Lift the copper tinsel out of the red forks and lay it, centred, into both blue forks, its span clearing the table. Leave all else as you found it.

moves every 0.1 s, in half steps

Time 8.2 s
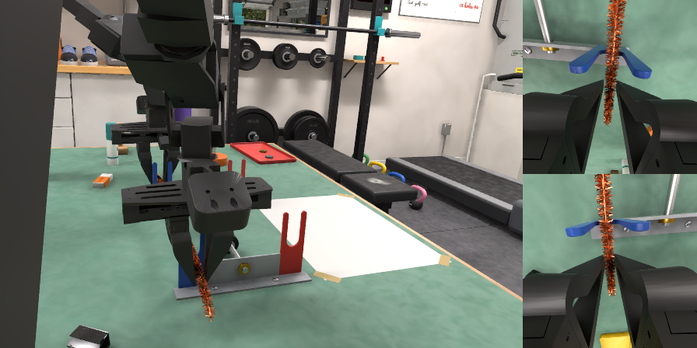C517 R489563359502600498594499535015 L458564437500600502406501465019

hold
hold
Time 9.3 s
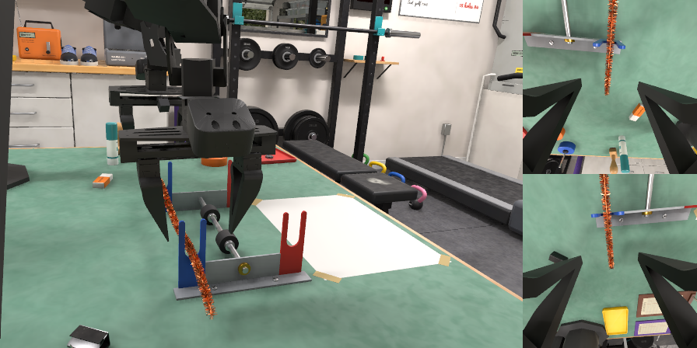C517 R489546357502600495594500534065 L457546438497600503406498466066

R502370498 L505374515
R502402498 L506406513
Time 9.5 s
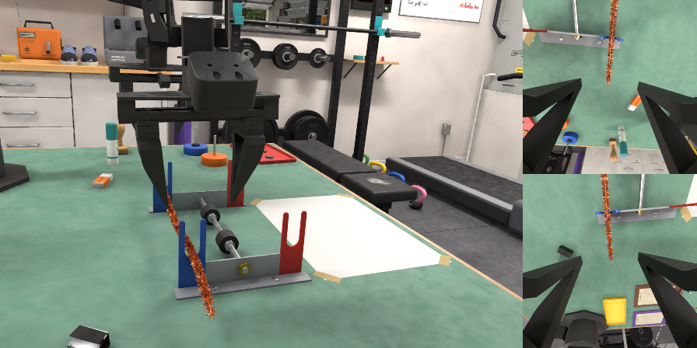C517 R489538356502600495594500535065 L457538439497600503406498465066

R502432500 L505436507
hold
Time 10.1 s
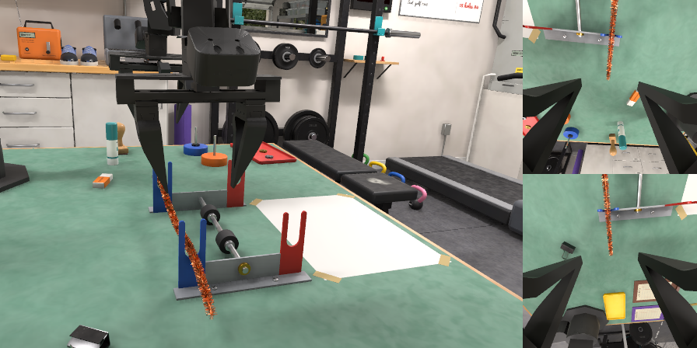C517 R489535356502600494594500535065 L457534439497600503406498465066

hold
hold
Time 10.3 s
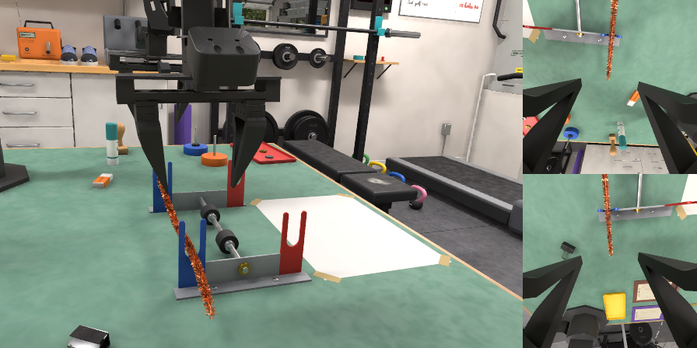C517 R489535356502600494594500535065 L457534439497600503406498465066

hold
hold
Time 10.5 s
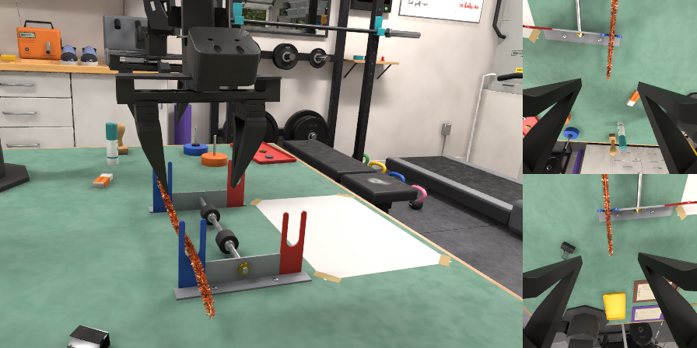C517 R489535356502600494594500535065 L457534439497600503406498465066

done
